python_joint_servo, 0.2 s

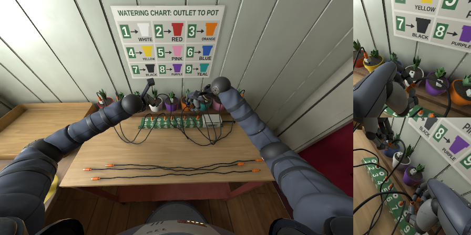R joints 49 25 -39 97 51 -81 15, 586 -75 147, -7 13 -99, 85 53 1, 1, tips 18 35 106, 19 58 107, 7 45 62, -10 43 56, -22 42 51. L joints 55 39 -60 112 22 -76 114, 616 111 173, 40 -52 -75, -80 -61 -1, 2, tips 17 -35 106, 18 -58 107, 7 -45 63, -10 -43 56, -22 -42 51. Torso joints 682. Base. Head 0 48. Camera 129 0 592, 67 0 -74, 0 -100 0
right.servo_j([0.862, 0.434, -0.678, 1.691, 0.890, -1.411, 0.268])
right.gripper.move(0.001)
right.move_thumb(0.018, 0.035, 0.106)
right.move_index(0.019, 0.058, 0.107)
right.move_middle(0.007, 0.045, 0.062)
right.move_ring(-0.010, 0.043, 0.056)
right.move_little(-0.022, 0.042, 0.051)
left.servo_j([0.966, 0.679, -1.055, 1.958, 0.379, -1.331, 1.995])
left.gripper.move(0.002)
left.move_thumb(0.017, -0.035, 0.106)
left.move_index(0.018, -0.058, 0.107)
left.move_middle(0.007, -0.045, 0.063)
left.move_ring(-0.010, -0.043, 0.056)
left.move_little(-0.022, -0.042, 0.051)
torso.move(0.682)
base.move(0.000, 0.000, 0.000)
head.move(-0.002, 0.837)

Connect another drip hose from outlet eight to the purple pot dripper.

right.servo_j([0.832, 0.416, -0.616, 1.534, 1.032, -1.320, 0.141])
right.gripper.move(0.000)
right.move_thumb(0.019, 0.044, 0.102)
right.move_index(0.021, 0.048, 0.102)
right.move_middle(0.007, 0.045, 0.063)
left.servo_j([0.926, 0.599, -1.044, 1.883, 0.248, -1.259, 2.084])
left.gripper.move(0.000)
left.move_thumb(0.017, -0.040, 0.104)
left.move_index(0.019, -0.052, 0.105)
left.move_middle(0.007, -0.044, 0.063)
left.move_ring(-0.010, -0.042, 0.056)
left.move_little(-0.021, -0.041, 0.052)
